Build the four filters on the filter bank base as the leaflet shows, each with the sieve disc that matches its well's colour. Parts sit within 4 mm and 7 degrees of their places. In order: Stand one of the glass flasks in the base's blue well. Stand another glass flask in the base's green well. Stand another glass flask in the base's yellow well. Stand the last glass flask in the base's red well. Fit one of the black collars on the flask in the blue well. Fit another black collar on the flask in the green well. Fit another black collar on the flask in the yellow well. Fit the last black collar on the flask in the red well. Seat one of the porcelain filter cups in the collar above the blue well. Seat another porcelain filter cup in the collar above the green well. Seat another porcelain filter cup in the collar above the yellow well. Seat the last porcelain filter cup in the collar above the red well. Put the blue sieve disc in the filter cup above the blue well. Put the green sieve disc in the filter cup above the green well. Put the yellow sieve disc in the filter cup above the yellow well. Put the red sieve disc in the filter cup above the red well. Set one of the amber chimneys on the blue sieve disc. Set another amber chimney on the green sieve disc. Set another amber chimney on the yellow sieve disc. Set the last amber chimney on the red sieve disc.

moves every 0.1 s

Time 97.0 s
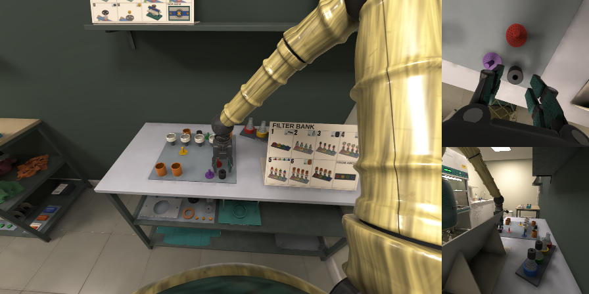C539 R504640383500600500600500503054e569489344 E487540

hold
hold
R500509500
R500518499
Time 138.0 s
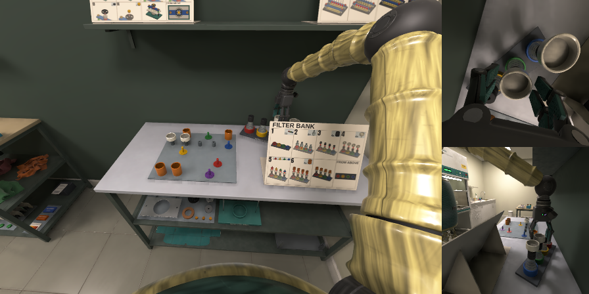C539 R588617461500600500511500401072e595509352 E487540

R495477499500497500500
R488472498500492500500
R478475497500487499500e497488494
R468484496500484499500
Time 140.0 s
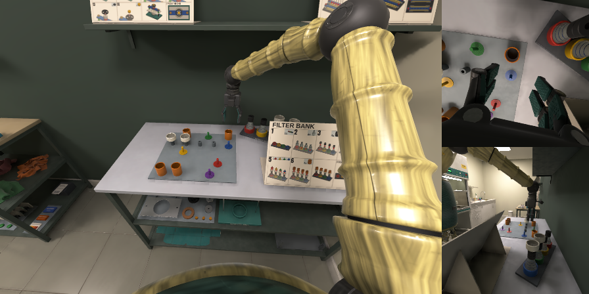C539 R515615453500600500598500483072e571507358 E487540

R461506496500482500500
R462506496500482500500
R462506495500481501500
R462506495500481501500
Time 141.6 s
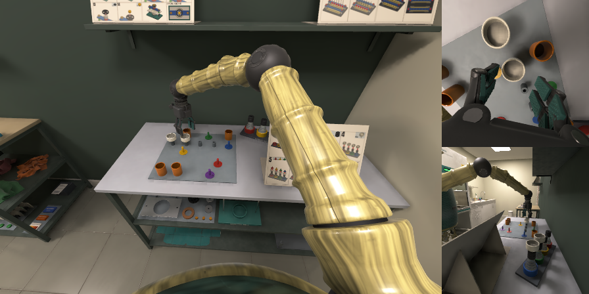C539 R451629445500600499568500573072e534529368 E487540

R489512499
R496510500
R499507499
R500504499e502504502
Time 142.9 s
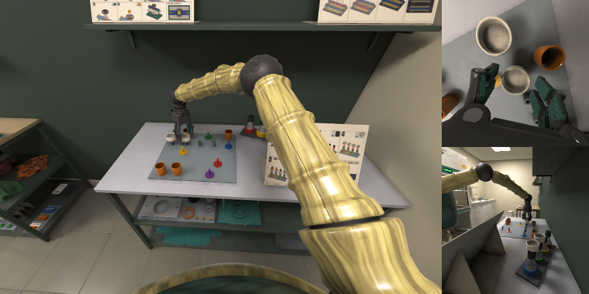C539 R449638446500600500569500573072e530535369 E487540

R500513500
R500507500
R500503499
hold
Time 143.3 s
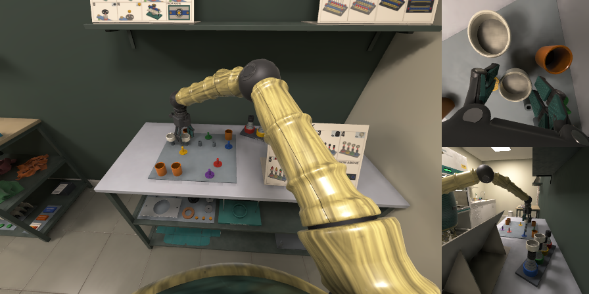C539 R449642446500600500569500573072e530537370 E487540

hold
hold
R499500500500500500476
hold
hold
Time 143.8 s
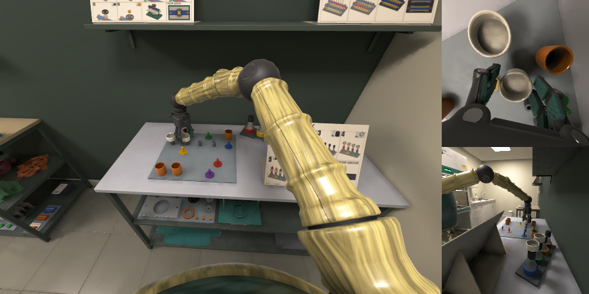C539 R449642446500600500569500573058e530537370 E487540

hold
hold
hold
R500495500
R500488500500500500504
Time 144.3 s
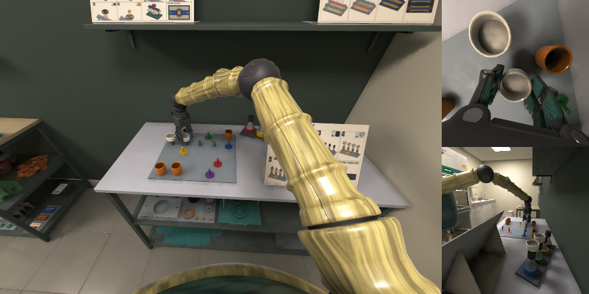C539 R449641446500600500569500573054e530537370 E487540

R501476500
R501464499e506483496
R509461501e513481496
R524469505e521482497
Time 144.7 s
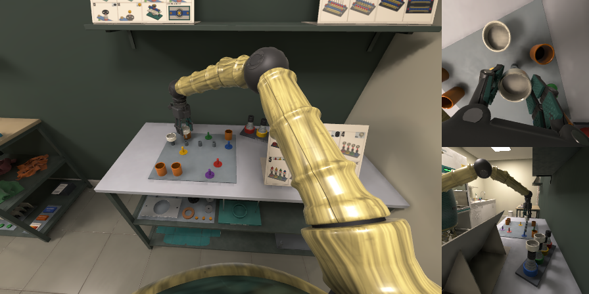C539 R452627446500600500569500573054e533530368 E487540

R538477509500500500500e530484498
R546483510e535486499
R550487510e537489499
R551489511e537490498
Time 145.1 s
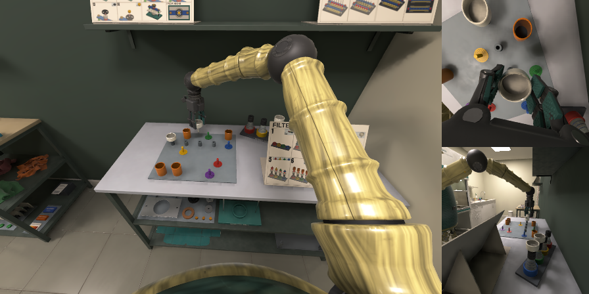C539 R472620451499600500569500573054e548524367 E487540

R551490510e535493499
R551490511e535493497
R551489511e534495496
R551489510e533496496
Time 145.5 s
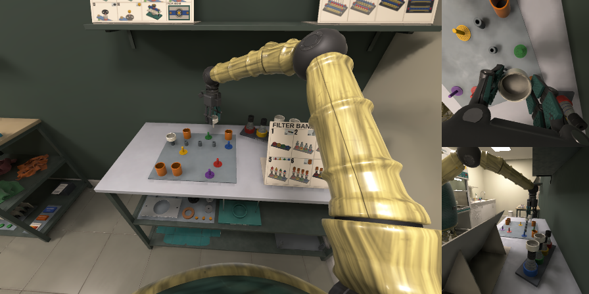C539 R494615455499600500569500573054e563521366 E487540

R551490510e532497496
R551489511e531497495
R550489511e529498495
R550490510e529499494
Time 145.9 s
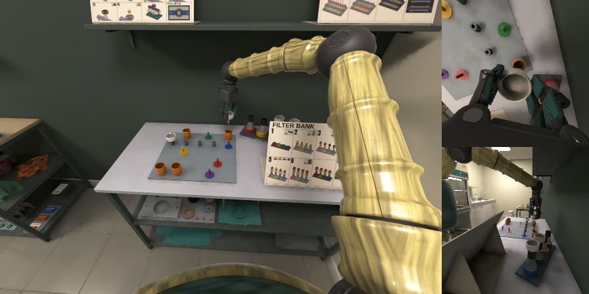C539 R516611460499600500569500573054e577520363 E487540

R551490510e528501495
R550489510e527502494
R551488511e525502494
R551489511e524502494
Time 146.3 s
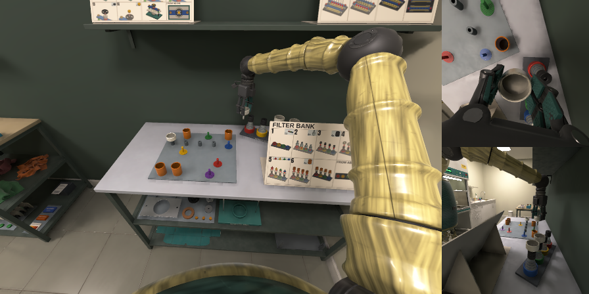C539 R538607465499600500569500573054e589520361 E487540

R550490510e522503495
R551490510e521504495
R548492510e519506496
R544496509e516508498
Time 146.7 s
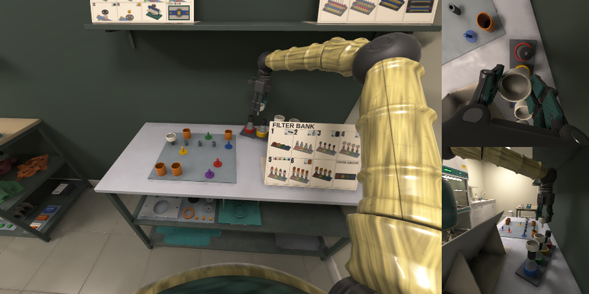C539 R560603470499600500569500573054e599522358 E487540

R535502507e512508499
R522507505
R511508502
R503507500
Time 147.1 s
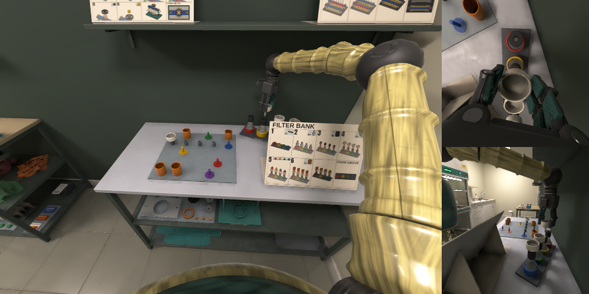C539 R569606471500600500569500573054e603525358 E487540

R500504499
R499503499
R499502500
R499501500
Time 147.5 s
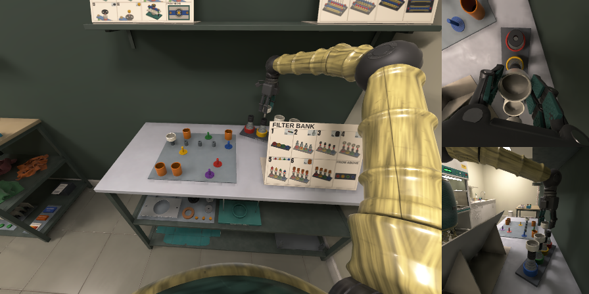C539 R569608471500600500569500573054e603526358 E487540

hold
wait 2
R500502499
R500504498
R500505498
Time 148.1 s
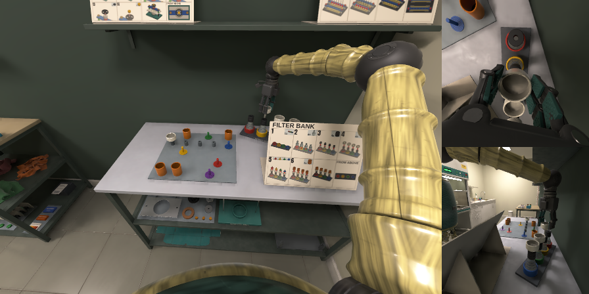C539 R569609471500600500569500573054e603526358 E487540

R500505499
R499505500
R499505500
R499505499
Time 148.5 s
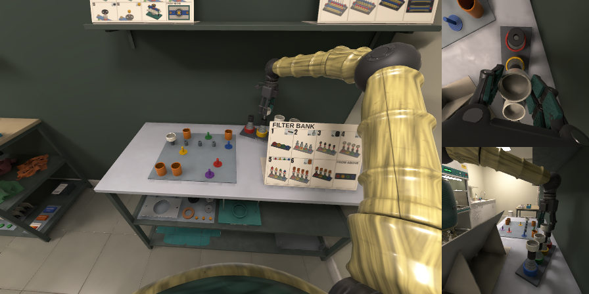C539 R569612471500600500569500573054e603527359 E487540

R500505499
R500505499
R499505499
R499505500
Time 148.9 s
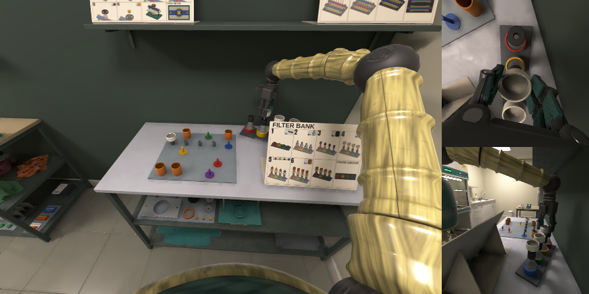C539 R569614471500600500569500573054e603528359 E487540

R499504500
R499504499
R500505499
R500505499
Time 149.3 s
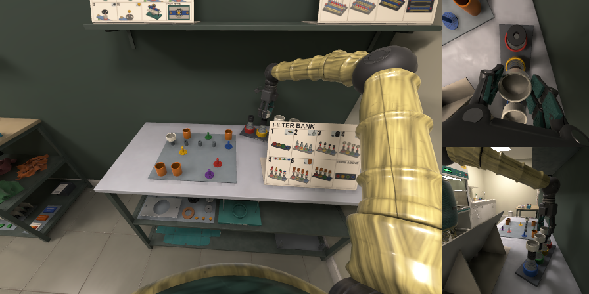C539 R569617471500600500569500573054e603529360 E487540

R499505500
R499505500
R499504500
R500504499
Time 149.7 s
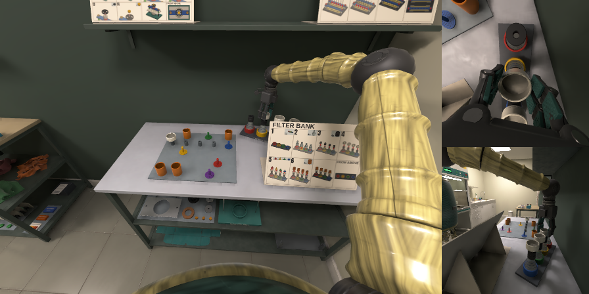C539 R569619471500600500569500573054e603530360 E487540

hold
hold
hold
R500501500500500499517
R499500499
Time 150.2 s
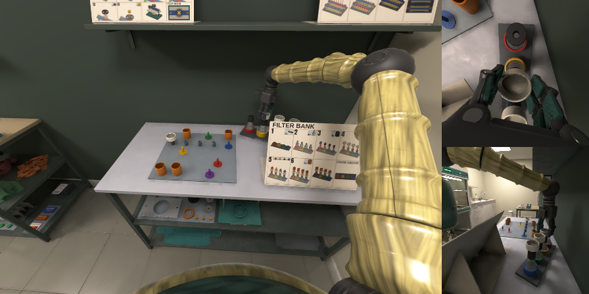C539 R569619471500600500569500573054e603530360 E487540

R499493499e503500499
R499484499e503497498
R495475499
R486470498500501500500
